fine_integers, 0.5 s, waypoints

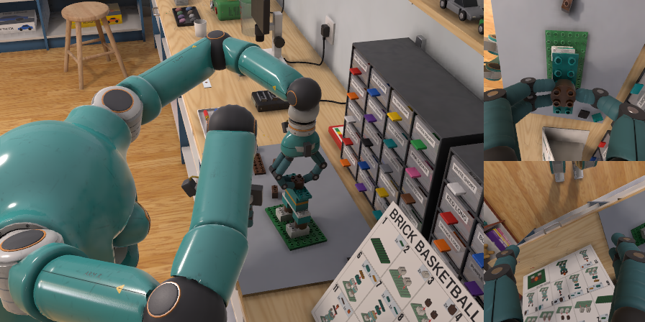R 365 -102 278, 0 1 -100, 9 100 1, 126, tips 0 -75 146, 12 74 147, -12 74 147. L 474 276 135, -1 -2 -100, 91 41 -2, 24, tips 0 21 128, 12 -19 130, -12 -20 130. Base. Camera 446 -827 955, -8 82 -57, 100 9 -1
36545,-10245,27755,1453,31374,131,12610,0,-7490,14558,1151,7364,14674,-1151,7364,14674,47385,27643,13457,-17036,-26364,357,2399,0,2119,12809,1152,-1949,12982,-1152,-2029,13006,0,0,0

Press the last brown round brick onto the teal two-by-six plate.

36634,-10192,27776,1454,31378,124,12610,0,-7487,14559,1152,7360,14675,-1151,7360,14675,47386,27653,13496,-16997,-26311,382,2869,0,2417,12853,1151,-2257,13038,-1151,-2337,13059,7,0,0
